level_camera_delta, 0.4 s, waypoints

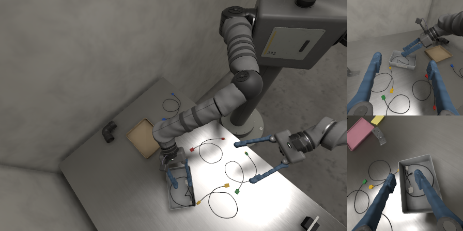R -52 802 48, 23 69 -68, -97 19 -14, 45. L 174 634 105, -89 38 -25, -23 8 97, 110. Camera 928, -10 90 41, 99 11 0

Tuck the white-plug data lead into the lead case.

R486454496480493510514 L500500500
